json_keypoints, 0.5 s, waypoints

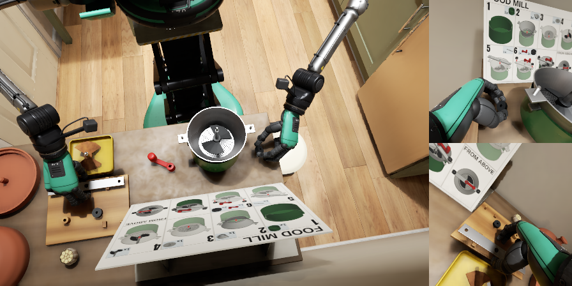R 488 -350 38, 0 1 -100, 100 -8 0, 39, tips 15 21 125, 24 74 125, 6 74 125, -10 40 65, -22 39 60. L 498 142 32, 3 -70 -72, -100 -4 -1, 17, tips 14 -32 124, 23 -63 125, 5 -64 124, -10 -43 56, -22 -42 51. Base. Camera 736 -51 800, -35 9 -93, 24 97 0
{"right": {"points": [487.4, -350.4, 158.3, 458.8, -347.4, 38.1, 517.2, -351.9, 38.4], "thumb": [15.3, 20.8, 124.6], "index": [23.9, 74.2, 125.4], "middle": [5.9, 74.4, 125.2], "ring": [-10.0, 40.3, 65.4], "little": [-21.6, 39.0, 59.5]}, "left": {"points": [493.8, 226.0, 117.9, 479.2, 141.6, 31.8, 515.9, 142.9, 32.1], "thumb": [14.5, -31.5, 123.9], "index": [22.8, -62.5, 124.8], "middle": [5.5, -64.0, 124.2], "ring": [-10.4, -43.0, 56.0], "little": [-22.1, -41.8, 51.1]}, "base": [0.0, 0.0, 0.000]}

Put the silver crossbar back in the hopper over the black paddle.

{"right": {"points": [486.8, -349.9, 149.5, 463.7, -347.2, 29.3, 511.5, -351.0, 29.6], "thumb": [15.2, 26.8, 123.7], "index": [23.7, 71.1, 124.9], "middle": [6.1, 71.1, 124.6], "ring": [-10.0, 40.3, 64.5], "little": [-21.1, 39.2, 58.4]}, "left": {"points": [493.8, 225.9, 117.9, 486.7, 141.8, 31.9, 508.4, 142.6, 32.1], "thumb": [14.7, -47.8, 118.7], "index": [22.7, -57.6, 123.8], "middle": [5.9, -53.0, 119.9], "ring": [-10.7, -42.5, 55.6], "little": [-21.7, -41.8, 51.0]}, "base": [-0.1, 0.0, 0.000]}
